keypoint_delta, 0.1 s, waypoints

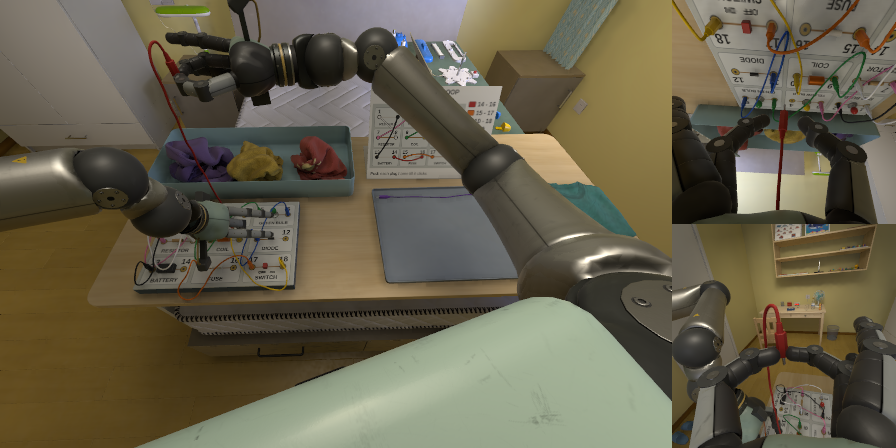R -241 191 410, -97 -1 -25, -25 0 97, 5, tips 0 -13 129, 23 83 143, 0 9 130, -23 82 143. L -257 503 356, 0 86 50, -100 1 -1, 32, tips 0 26 145, 23 -103 129, 0 -24 146, -23 -103 129. Base. Head -19 54. Camera 684, 0 81 58, 100 0 0

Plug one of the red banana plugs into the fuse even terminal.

R500500500500500505502500496t500502499i500501500m500496498r500500500 L499500513510499501492500499t500495500i500500499m500504500r500500500 B500499501 E500500
